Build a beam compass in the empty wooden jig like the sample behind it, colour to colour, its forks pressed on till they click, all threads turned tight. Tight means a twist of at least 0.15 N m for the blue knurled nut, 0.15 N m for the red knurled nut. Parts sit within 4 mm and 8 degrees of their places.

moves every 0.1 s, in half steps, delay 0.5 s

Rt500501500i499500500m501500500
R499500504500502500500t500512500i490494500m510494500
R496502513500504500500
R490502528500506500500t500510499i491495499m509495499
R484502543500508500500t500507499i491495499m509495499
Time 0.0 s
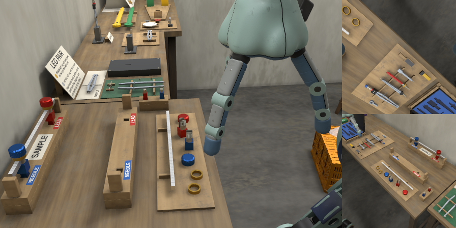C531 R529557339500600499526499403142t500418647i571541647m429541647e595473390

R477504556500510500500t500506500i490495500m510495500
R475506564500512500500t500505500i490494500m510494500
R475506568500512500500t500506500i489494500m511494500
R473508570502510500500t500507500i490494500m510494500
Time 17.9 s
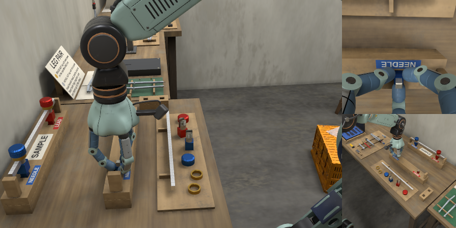C531 R474608380499600497456496410013t500486646i512507646m488507646e552508395

Rt500498500
hold
hold
R500484500
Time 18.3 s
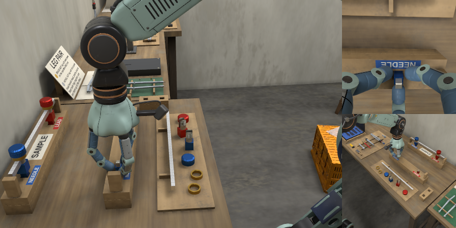C531 R474608379499600497456496410020t500482646i515509646m484508646e552508395

R500470500
R500470500
R500480502500500498500t500498500i502501500m498501500
R508484511500506498500
R517486524500514500500
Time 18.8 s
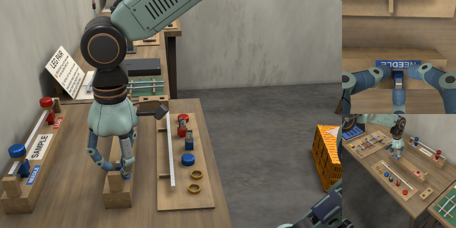C531 R474608379499600497456496410025t500479646i518510647m482510647e552508395

R535486546502524500500
R550490568502532498500
R560492585502534498500
R567494594502536498500
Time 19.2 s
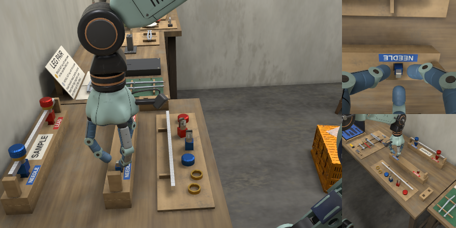C531 R475602380500600496455497411027t500478646i518510647m482511647e553505395

R572496597502536498500
R572498597502536498500
R565502590504536497500
R555506575504534497500
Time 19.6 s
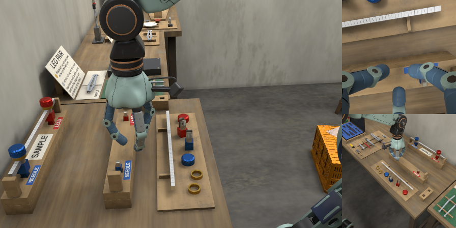C531 R484599392499600497438497421029t500477646i519511647m481511647e559497399

R537508551502526500500
R522510529502518500500
R510514515
R503516504
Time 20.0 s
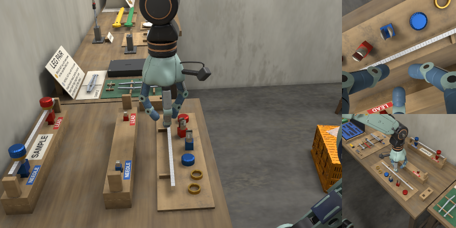C531 R499599413499600498419499441029t500477646i519511647m480511647e569486407

R500510500
hold
hold
R500516500500502500500
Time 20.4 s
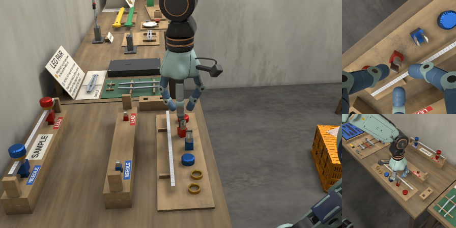C531 R507601423500600500410499457029t500477646i519511647m480511647e573483411

R498534500
R498538500
R500532500t500504500i496498500m504498500
R500524500
